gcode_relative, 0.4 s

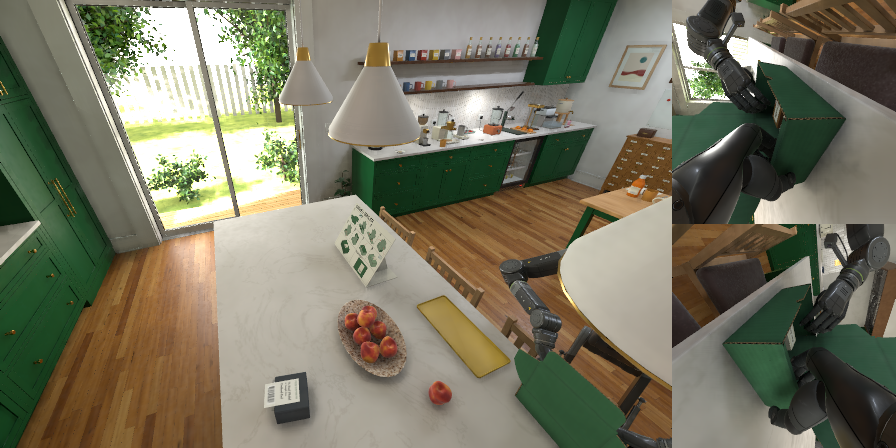R 541 -203 49, 60 -22 -77, 34 94 0, 36, tips 15 20 124, 21 70 126, 4 71 125, -13 72 122, -28 77 110. L 614 2 52, 61 -22 -76, 34 94 0, 9, tips 15 -34 124, 21 -56 126, 4 -59 125, -13 -58 122, -27 -62 109. Base. Camera 1397 -211 1042, -53 -66 -53, -77 63 -1

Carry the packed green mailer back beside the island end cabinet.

T1 G91 G1 X0.0 Y0.0 Z0.0 A0.0 B0.0 C0.0 S20.7
T1 M100 (thumb) 0.1 5.6 0.1
T1 M100 (index) 0.0 -7.5 0.1
T1 M100 (middle) 0.0 -6.2 0.0
T1 M100 (ring) 0.0 -7.6 0.0
T1 M100 (little) -0.1 -5.8 0.0
T2 G91 G1 X-0.3 Y0.1 Z0.0 A0.0 B0.0 C0.0 S4.8
T2 M100 (thumb) 0.0 2.8 -0.2
T2 M100 (index) 0.2 -2.0 -0.1
T2 M100 (middle) 0.0 3.5 -0.3
T2 M100 (ring) 0.4 2.1 -0.6
T2 M100 (little) -0.2 6.6 0.0
